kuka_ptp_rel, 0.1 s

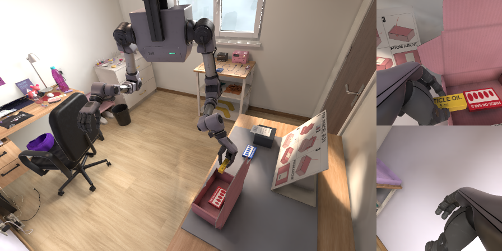R joints -15 13 132 8 -51 5, 458 -291 310, 47 4 -88, 88 8 47, 54, tips 15 12 125, 24 81 125, 5 81 125, -14 81 122, -35 82 110. L joints -11 7 99 -26 -61 101, 430 388 130, 45 -16 -88, -18 -98 8, 11, tips 15 -26 124, 21 -58 126, 5 -45 62, -12 -43 56, -28 -40 51. Torso joints 711. Base. Camera 1017 403 865, -74 -24 -63, -24 97 -8

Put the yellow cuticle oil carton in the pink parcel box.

R: PTP_REL {A1 -0.01, A2 0.05, A3 0.00, A4 0.00, A5 0.02, A6 0.04}
R: GRIP(54.6)
L: PTP_REL {A1 3.71, A2 -0.76, A3 -3.89, A4 -0.37, A5 0.54, A6 -0.75}
L: GRIP(0.0)
